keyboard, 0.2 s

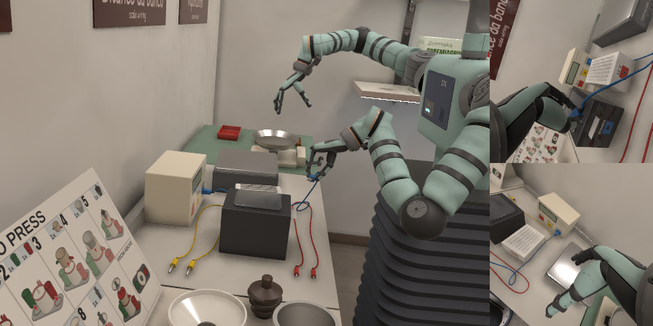R 181 270 1422, 29 93 -21, -95 31 4, 81, tips 13 -10 103, 18 89 104, 3 90 105. L 213 380 1091, -28 93 -23, 91 18 -37, 4, tips 12 -28 104, 15 -52 105, 6 -38 53. Base. Camera 574, 3 31 95, 100 -8 0

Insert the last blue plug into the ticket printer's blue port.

R> a1 f1 w1 L> a1 w1 x4 thumb 0 2 1 B 13 -21 5.1
